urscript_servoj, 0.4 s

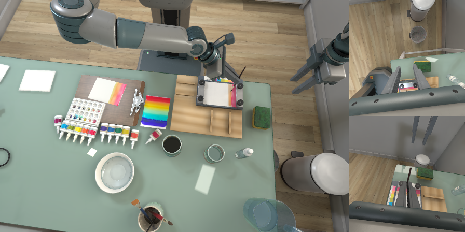R joints 101 -4 -102 98 -96 32 19, 469 340 135, 1 71 -70, 100 0 1, 5. L joints 132 77 -122 103 -79 97 -64, 496 544 178, 0 0 -100, 100 4 0, 40. Torso joints 555. Base. Camera 863 145 770, -31 -5 -95, -12 99 -1
servoj([1.7569, -0.0756, -1.7727, 1.7107, -1.6739, 0.5643, 0.3349]) # right
rq_move(246) # right
servoj([2.3080, 1.3367, -2.1306, 1.7967, -1.3808, 1.6907, -1.1103]) # left
rq_move(175) # left
set_torso([0.555])
set_base([0.000, 0.000, 0.0000])

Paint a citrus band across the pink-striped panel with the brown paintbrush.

servoj([1.7678, -0.0908, -1.7687, 1.7930, -1.7761, 0.5813, 0.4916]) # right
rq_move(255) # right
set_base([0.000, 0.000, 0.0003])
